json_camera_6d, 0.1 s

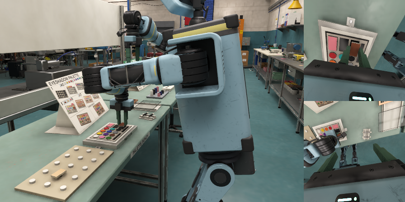R -98 -217 1229, 0 96 27, 31 -25 92, 110. L -149 109 1187, 0 96 27, 95 9 -31, 25. Base. Camera 467, 0 -97 -26
{"right": {"position": [-0.098, -0.217, 1.229], "rotation": [-0.951, -0.081, 0.299, 0.310, -0.253, 0.917], "gripper": 0.110}, "left": {"position": [-0.149, 0.109, 1.187], "rotation": [0.322, -0.253, 0.913, 0.947, 0.088, -0.309], "gripper": 0.025}, "base": [0.000, 0.000, 0.000]}

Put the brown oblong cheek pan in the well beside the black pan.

{"right": {"position": [-0.098, -0.217, 1.229], "rotation": [-0.951, -0.081, 0.299, 0.310, -0.253, 0.917], "gripper": 0.110}, "left": {"position": [-0.151, 0.113, 1.189], "rotation": [0.313, -0.253, 0.915, 0.950, 0.086, -0.301], "gripper": 0.022}, "base": [0.000, 0.000, 0.000]}
